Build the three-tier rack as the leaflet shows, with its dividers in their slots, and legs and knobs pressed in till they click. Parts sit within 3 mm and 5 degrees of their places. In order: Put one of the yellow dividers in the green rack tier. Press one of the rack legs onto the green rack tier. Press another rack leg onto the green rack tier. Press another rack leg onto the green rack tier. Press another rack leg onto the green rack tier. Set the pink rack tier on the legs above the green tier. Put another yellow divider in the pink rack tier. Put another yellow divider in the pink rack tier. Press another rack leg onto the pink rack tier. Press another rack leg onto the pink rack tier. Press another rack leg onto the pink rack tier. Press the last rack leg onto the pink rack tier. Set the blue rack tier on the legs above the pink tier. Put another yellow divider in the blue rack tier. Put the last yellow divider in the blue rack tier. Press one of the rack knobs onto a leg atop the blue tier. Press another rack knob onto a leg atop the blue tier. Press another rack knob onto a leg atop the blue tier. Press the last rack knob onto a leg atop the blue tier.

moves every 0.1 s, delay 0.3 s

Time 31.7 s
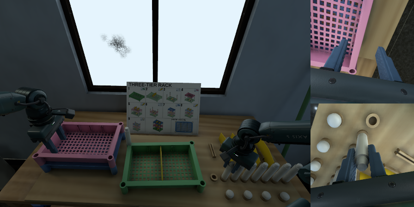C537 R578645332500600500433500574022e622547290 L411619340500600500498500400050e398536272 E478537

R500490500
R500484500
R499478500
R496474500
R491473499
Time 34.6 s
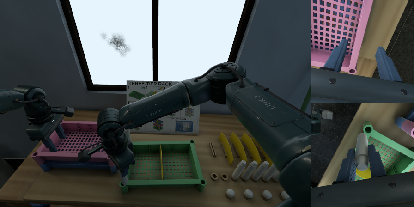C537 R474622318501600500433501574022e544546331 L411617340500600500498500400050e398534271 E478537

R498503502
R495507505
R493510506501500500500
R494511505
R497512503
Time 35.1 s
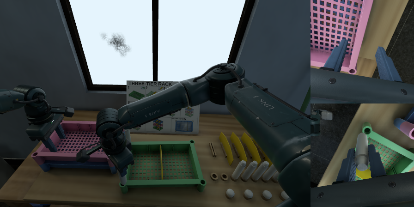C537 R473623318500600500433501574022e543547331 L411617340500600500498500400050e398534271 E478537

R499512501
R499513500
R499513500
R500513500
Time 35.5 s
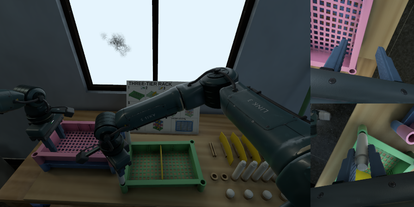C537 R471628320501600500433500574022e541550330 L411617340500600500498500400050e398534271 E478537

R500513500
R501516500
R501520500
R501520500
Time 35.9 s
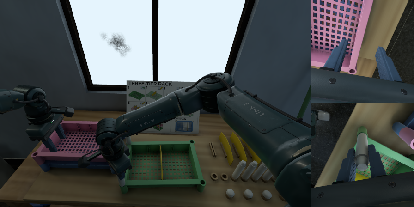C536 R471632321501600501433500574022e540552330 L411617341500600500498500400050e398534272 E478537

hold
hold
R500511500
R500503500500500500510
R500501500
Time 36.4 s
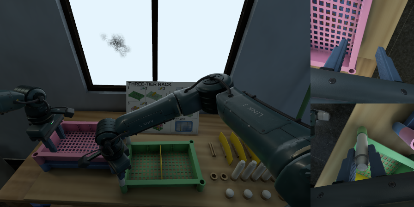C536 R470633321501600501433500574022e539553331 L411617341500600500498500400050e397535272 E478537

hold
hold
R500498501
R500496501
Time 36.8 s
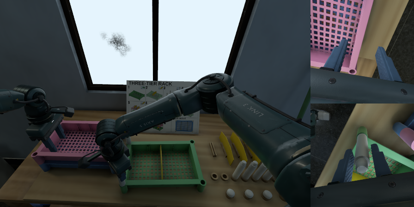C537 R471633320501600501433500574032e540553330 L411617340500600500498500400050e398534271 E478537

R500492500
R500487500
R500483500
R500480500
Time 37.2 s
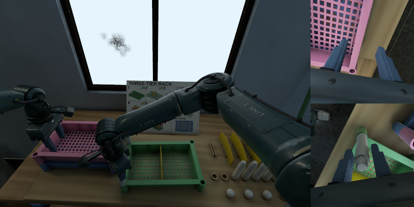C537 R471632320501600501433500574032e540552330 L411617340500600500498500400050e398534271 E478537

R501477500500500500508
R506478500
R514483502
R527492503
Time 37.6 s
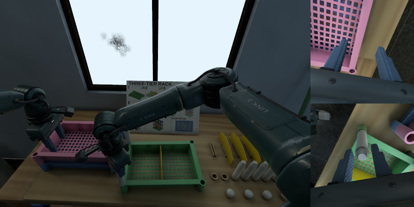C537 R471624320501600501433500574032e542547331 L411617340500600500498500400050e398534271 E478537

R539498504
R548502505
R550503505e548495496
R551505505e549496493
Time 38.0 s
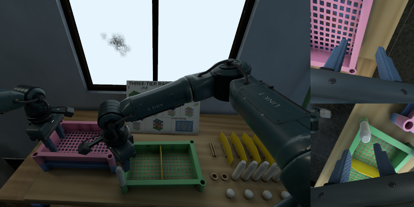C537 R480617321500600501433500574040e554544332 L411617340501600500498500400050e398534271 E478537

R552505505e552499488
R551505505e551501484
R551505506e549500481
R552506506e549501476
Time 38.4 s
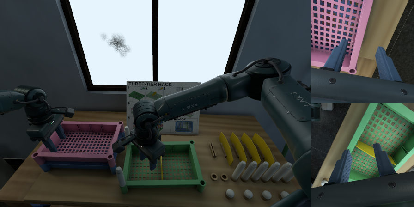C537 R502620323500600501433500574040e576543328 L411617340500600500498500400050e398535271 E478537

R551506505e547502472
R551506505e545501469
R551505506e542501465
R551505506e538502462
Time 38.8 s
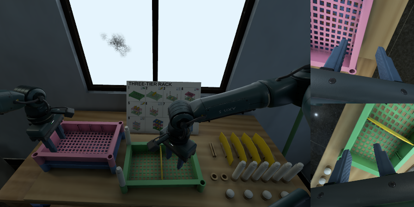C537 R525621326500600501433500574040e598543317 L411617340500600500498500400050e398535271 E478537

R551505505
R552506505
R552506506500500500500
R552506506
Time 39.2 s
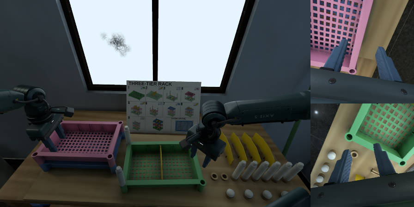C537 R547624328500600500433500574040e615544301 L411617340501600500498500400050e398534271 E478537

R551505506
R548505506
R543506505e508502475
R533508504e504504484
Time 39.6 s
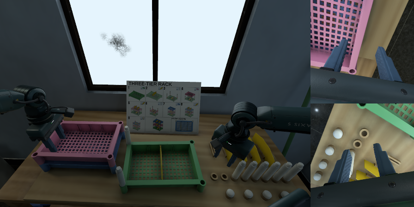C537 R571626330500600500433500574040e625545283 L411617340500600500498500400050e398535271 E478537

R521509503
R509506501
hold
hold
